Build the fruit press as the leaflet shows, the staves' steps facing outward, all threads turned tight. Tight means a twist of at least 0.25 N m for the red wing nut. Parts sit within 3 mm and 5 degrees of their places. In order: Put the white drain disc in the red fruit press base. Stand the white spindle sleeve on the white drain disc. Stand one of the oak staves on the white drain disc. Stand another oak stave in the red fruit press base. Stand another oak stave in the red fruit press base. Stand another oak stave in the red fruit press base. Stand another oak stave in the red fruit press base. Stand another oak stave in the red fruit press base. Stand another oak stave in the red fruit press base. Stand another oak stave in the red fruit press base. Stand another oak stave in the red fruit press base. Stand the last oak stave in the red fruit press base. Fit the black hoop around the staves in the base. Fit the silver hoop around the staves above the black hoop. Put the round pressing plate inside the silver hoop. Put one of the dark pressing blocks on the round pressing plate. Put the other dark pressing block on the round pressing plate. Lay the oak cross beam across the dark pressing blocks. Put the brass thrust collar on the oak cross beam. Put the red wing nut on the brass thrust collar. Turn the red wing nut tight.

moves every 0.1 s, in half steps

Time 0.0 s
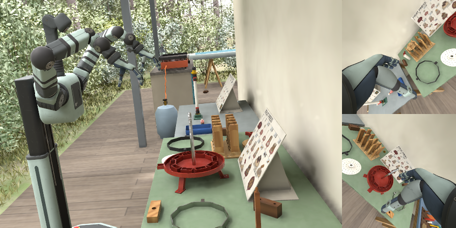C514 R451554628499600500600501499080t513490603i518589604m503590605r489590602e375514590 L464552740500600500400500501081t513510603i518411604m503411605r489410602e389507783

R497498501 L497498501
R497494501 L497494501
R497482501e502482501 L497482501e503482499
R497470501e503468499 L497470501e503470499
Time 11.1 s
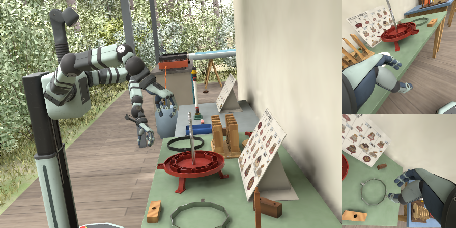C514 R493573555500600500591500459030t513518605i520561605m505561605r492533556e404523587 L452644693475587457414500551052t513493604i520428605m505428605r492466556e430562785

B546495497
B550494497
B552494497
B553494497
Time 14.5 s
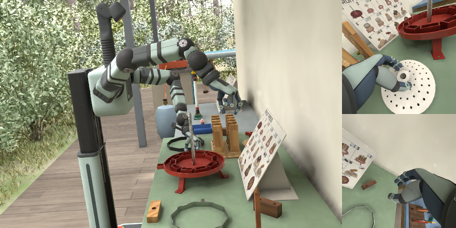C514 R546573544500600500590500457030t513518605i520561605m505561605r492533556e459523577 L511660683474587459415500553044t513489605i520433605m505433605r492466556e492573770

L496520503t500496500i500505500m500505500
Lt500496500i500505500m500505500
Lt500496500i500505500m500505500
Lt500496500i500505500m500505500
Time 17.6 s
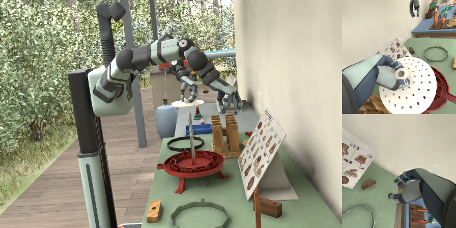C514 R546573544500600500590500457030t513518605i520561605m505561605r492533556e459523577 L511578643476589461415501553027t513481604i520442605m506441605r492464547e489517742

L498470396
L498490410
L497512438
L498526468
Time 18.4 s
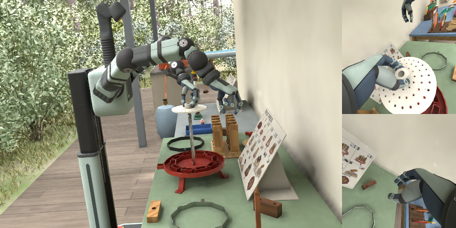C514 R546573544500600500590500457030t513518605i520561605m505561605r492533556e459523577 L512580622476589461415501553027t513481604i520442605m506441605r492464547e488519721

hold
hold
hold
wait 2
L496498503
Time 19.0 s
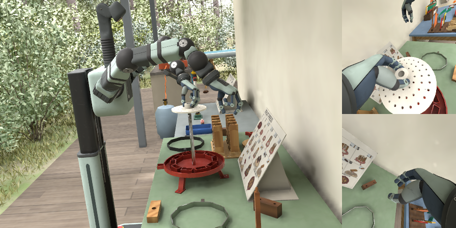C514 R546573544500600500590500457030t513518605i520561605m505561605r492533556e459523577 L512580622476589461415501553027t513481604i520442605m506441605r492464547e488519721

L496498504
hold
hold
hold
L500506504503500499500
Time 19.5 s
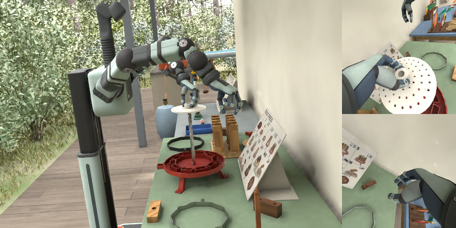C514 R546573544500600500590500457030t513518605i520561605m505561605r492533556e459523577 L511580622476589461415501553027t513481604i520442605m506441605r492464547e488519721

L500514504506500496500
L499514502
L499512502
L500512504
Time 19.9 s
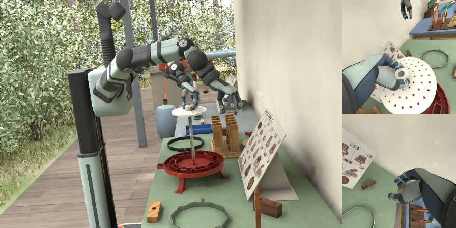C514 R546573544500600500590500457030t513518605i520561605m505561605r492533556e459523577 L512583622478590463415501553027t513481604i520442605m506441605r492464547e488520720

L497512505
L498510504
L496508503
L497504501
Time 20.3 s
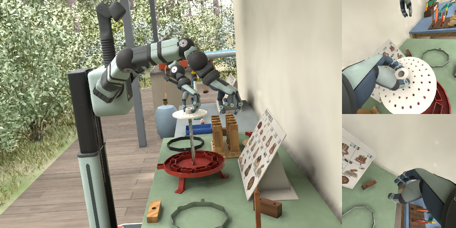C514 R546573544500600500590500457030t513518605i520561605m505561605r492533556e459523577 L512586622478590463415501553027t513481604i520442605m506441605r492464547e489521719

hold
hold
hold
L498514504
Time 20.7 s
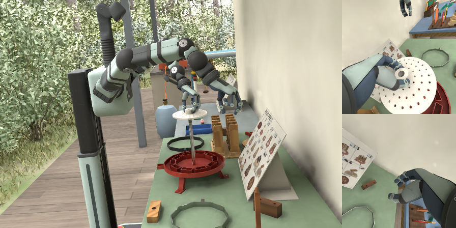C514 R546573544500600500590500457030t513518605i520561605m505561605r492533556e459523577 L512586622478590463415501553027t513481604i520442605m506441605r492464547e489521719

L498536504
L496560503
L496578503e520552488
L498592504e522564487
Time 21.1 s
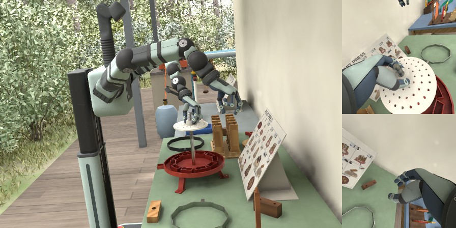C514 R546573544500600500590500457030t513518605i520561605m505561605r492533556e459523577 L512599622478590463415501553027t514481604i520442605m506441605r492464547e492529718

L498598504
L498602504
L496602503
L497600501
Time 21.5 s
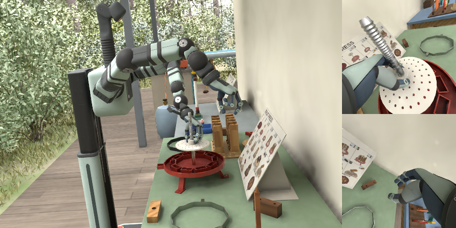C514 R546573544500600500590500457030t513518605i520561605m505561605r492533556e459523577 L512624622477590463416501553027t514481604i520442605m506441605r492464547e495543714

L496598503
L498586504
L498572504
L498552504e498550495
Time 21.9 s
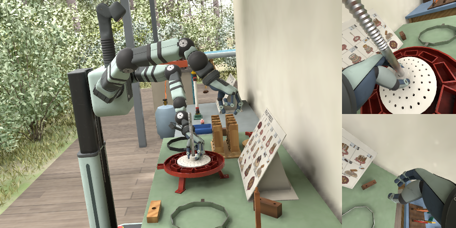C514 R546573544500600500590500457030t513518605i520561605m505561605r492533556e459523577 L512642622477590463415501553027t514481604i520442605m506441605r492464547e495556711

L497534501e499544502
L499516502
hold
hold
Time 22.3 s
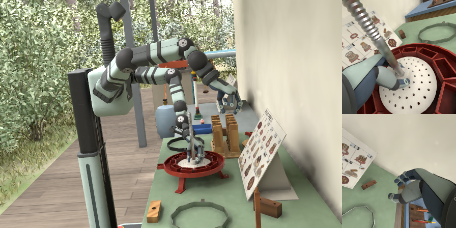C514 R545573544500600500590500457030t513518605i520561605m505561605r492533556e459523577 L512645622478590463415501553027t514481604i520443605m506441605r492464547e495562711

hold
Lt500486496i499506498m499507497
L498500504t500495499i500502499m500503499
Lt500501500i500499500m500499500
L498496504
L498480504i500499500m500499500
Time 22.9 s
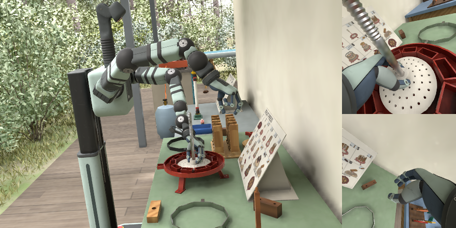C514 R546573544500600500590500457030t513518605i520561605m505561605r492533556e459523577 L512645622478590463415501553030t514483604i520441605m506440605r492464547e495561711

L498458504t500501500i500499500m500499500
L500428509496496503500t500502500i500497500m500497500
L504408518494490504500t500506500i500492500m500494500r500501502
L515406537491488504500t499509500i500490500m500491500r500501504
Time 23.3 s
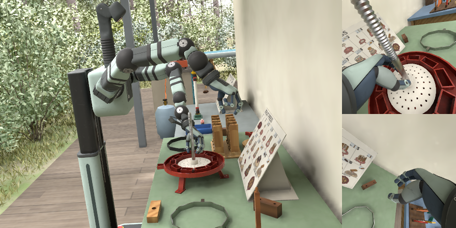C514 R546573544500600500590500457030t513518605i520561605m505561605r492533556e459523577 L513631624478589460414501550036t514486605i520438605m506437605r492464548e497551716

L524420559491486504500t499508500i500490500m500491500r500501504
L536446585490484506500r500501505e514470592
L543474602487482507500r500501504e513494607
L548490614486480506500r500501503e507506611
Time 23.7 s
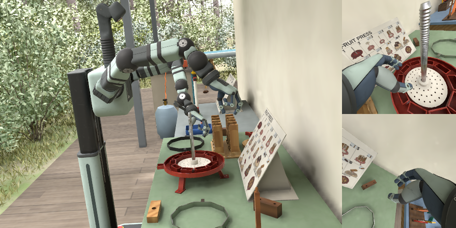C514 R546573544500600500590500457030t513518605i520561605m505561605r492533556e459523577 L521619640480584450408501539053t513493605i520428605m506428605r492466553e500544735

L547496615486478506500r500500502e497510613
L547496615484476505500
L545496615482476504500
L547498615482476504500
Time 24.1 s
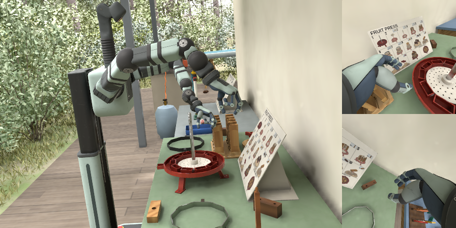C514 R546573544500600500590500457030t513518605i520561605m505561605r492533556e459523577 L532618665487577438403501522053t513494605i520428605m506428605r492466555e497546760

L547498615480476504500
L547496615480474504500
L545498615481474502500e455526585
L545498615480474499500e453530575
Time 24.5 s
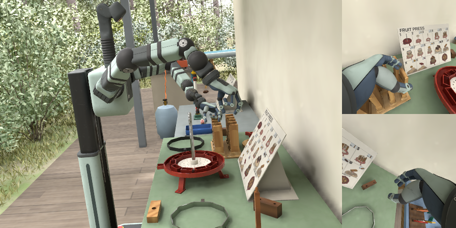C514 R546573544500600500590500457030t513518605i520561605m505561605r492533556e459523577 L543617689498567426400501503053t513494605i520428605m506428605r492466555e488551780

L547498615480472499500e455530563
L548496614480474499500
L546494613481474497500
L545498612482474496500
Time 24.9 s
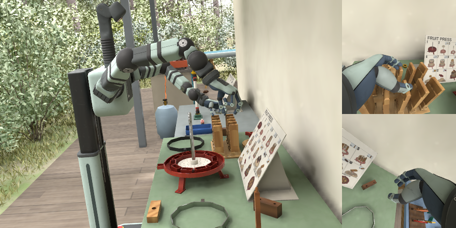C514 R546573544500600500590500457030t513518605i520561605m505561605r492533556e459523577 L554616713514555418401501483053t513494605i520428605m506428605r492466555e478556792

L546496613482476496500
L546498613484478496500
L545500610485480495500
L542516599487480496500
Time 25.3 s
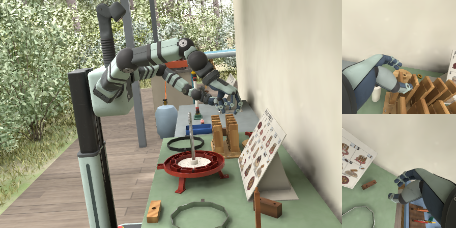C514 R546573544500600500590500457030t513518605i520561605m505561605r492533556e459523577 L563615735528545415405501469053t513494605i520428605m506428605r492466555e473560797

L534534584489482495500
L523560561491486496500
L514578538491488496500
L506572519493490496500
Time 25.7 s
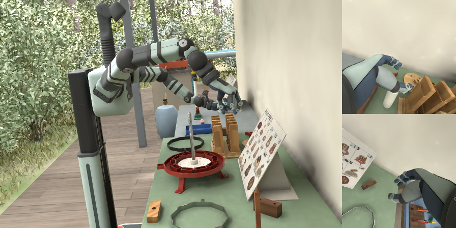C514 R546573544500600500590500457030t513518605i520561605m505561605r492533556e459523577 L571627752540536416410501457053t513494605i520428605m506428605r492466555e475570794

L499556506496494498500
L497534501499496497500
L497520501
hold
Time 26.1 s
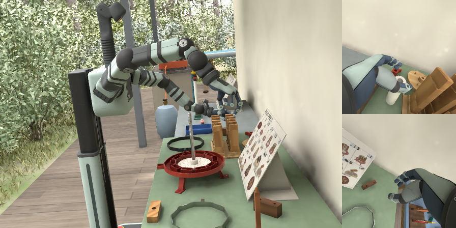C514 R546573544500600500590500457030t513518605i520561605m505561605r492533556e459523577 L571636753543534417411501454053t513494605i520428605m506428605r492466555e477578790

hold
hold
L497500501
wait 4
L498498499
L499498497
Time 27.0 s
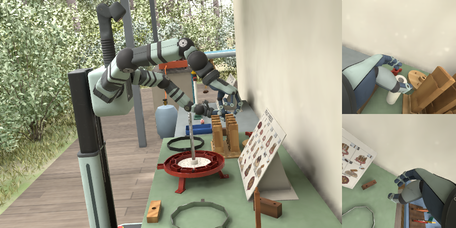C514 R546573544500600500590500457030t513518605i520561605m505561605r492533556e459523577 L572637753544534417411501454053t513494605i520428605m506428605r492466555e477578790

hold
hold
hold
L496512498497500501500t500496500i500504500m499503500
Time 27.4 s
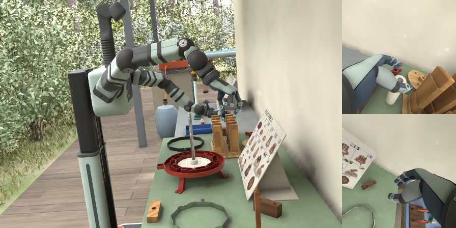C514 R546573544500600500590500457030t513518605i520561605m505561605r492533556e459523577 L572637753544534417411501454053t513493605i520428605m506428605r492466555e477578790

L497528496t500495500i500505500m499505500
L497538496t500495500i500505500m500505500
L498538499498500499500t500495500i500505500m500505500
L498530499t500496500i500505500m500505500
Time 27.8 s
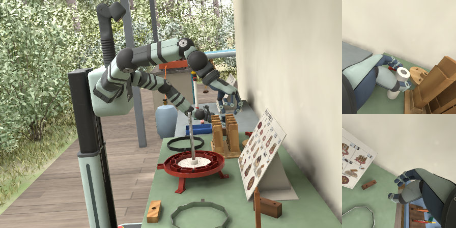C514 R546573544500600500590500457030t513518605i520561605m505561605r492533556e459523577 L572645752543533416411500454041t513487605i520434605m505434605r492466555e478585785

L498518499t500496500i500505500m500505500
Lt500496500i500505500m500505500
L496500500t500496500i500505500m500505500
Lt500496500i500505500m500505500
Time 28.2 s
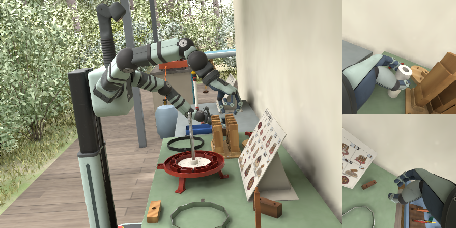C514 R546573544500600500590500457030t513518605i520561605m505561605r492533556e459523577 L572647752543533416411500454032t513484605i520440605m505439605r492466555e478588783

Lt500501500i500505500m500499500
Lt500495499i499502499m500502499
Lt501487497i499504498m500505498r500500498
Lt501479495i499508498m500509497
